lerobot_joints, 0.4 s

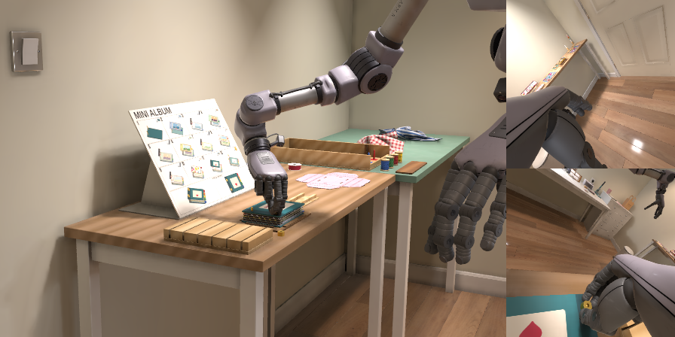R joints 1 35 73 75 -84 -103, 340 -422 49, 0 4 -100, 6 100 4, 9, tips 15 33 124, 21 57 126, 5 55 125, -11 40 61, -27 38 56. L joints 22 23 85 23 -71 -2, 592 425 239, 0 0 -100, -100 0 0, 96, tips 15 12 123, 26 -105 124, 5 -106 125, -16 -106 122, -40 -102 103. Torso joints 770. Base. Camera 1124 891 439, -47 -86 -19, -88 48 1
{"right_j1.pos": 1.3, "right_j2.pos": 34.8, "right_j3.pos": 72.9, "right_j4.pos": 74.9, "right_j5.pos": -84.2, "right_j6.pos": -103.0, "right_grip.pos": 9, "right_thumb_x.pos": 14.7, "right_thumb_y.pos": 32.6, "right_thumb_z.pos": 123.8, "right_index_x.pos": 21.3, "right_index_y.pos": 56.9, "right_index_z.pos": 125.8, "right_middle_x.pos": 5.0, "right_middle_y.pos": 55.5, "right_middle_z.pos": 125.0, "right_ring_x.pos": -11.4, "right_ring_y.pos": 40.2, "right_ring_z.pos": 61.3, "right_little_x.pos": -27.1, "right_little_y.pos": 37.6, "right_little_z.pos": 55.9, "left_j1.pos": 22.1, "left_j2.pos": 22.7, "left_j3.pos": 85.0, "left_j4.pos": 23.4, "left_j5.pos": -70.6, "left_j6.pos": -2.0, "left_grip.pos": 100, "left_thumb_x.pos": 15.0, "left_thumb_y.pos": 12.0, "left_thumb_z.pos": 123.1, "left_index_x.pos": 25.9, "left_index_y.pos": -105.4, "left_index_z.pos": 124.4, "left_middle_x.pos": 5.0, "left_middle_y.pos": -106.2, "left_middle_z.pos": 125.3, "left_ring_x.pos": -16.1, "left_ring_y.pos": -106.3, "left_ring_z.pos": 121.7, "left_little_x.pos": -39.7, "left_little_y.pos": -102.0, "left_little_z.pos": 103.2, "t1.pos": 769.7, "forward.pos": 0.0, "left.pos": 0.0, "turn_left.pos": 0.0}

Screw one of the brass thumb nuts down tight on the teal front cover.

{"right_j1.pos": -20.2, "right_j2.pos": 38.1, "right_j3.pos": 92.9, "right_j4.pos": 68.9, "right_j5.pos": -41.2, "right_j6.pos": -50.8, "right_grip.pos": 0, "right_thumb_x.pos": 17.0, "right_thumb_y.pos": 41.4, "right_thumb_z.pos": 121.9, "right_index_x.pos": 20.3, "right_index_y.pos": 50.4, "right_index_z.pos": 123.8, "right_middle_x.pos": 5.0, "right_middle_y.pos": 50.7, "right_middle_z.pos": 123.0, "right_ring_x.pos": -11.5, "right_ring_y.pos": 41.3, "right_ring_z.pos": 56.7, "right_little_x.pos": -27.1, "right_little_y.pos": 38.5, "right_little_z.pos": 52.6, "left_j1.pos": 22.1, "left_j2.pos": 22.7, "left_j3.pos": 85.1, "left_j4.pos": 23.3, "left_j5.pos": -70.6, "left_j6.pos": -2.0, "left_grip.pos": 100, "left_thumb_x.pos": 15.0, "left_thumb_y.pos": 12.0, "left_thumb_z.pos": 123.1, "left_index_x.pos": 25.9, "left_index_y.pos": -105.4, "left_index_z.pos": 124.4, "left_middle_x.pos": 5.0, "left_middle_y.pos": -106.2, "left_middle_z.pos": 125.3, "left_ring_x.pos": -16.1, "left_ring_y.pos": -106.3, "left_ring_z.pos": 121.7, "left_little_x.pos": -39.7, "left_little_y.pos": -102.0, "left_little_z.pos": 103.2, "t1.pos": 769.6, "forward.pos": 0.0, "left.pos": -0.3, "turn_left.pos": 0.0}
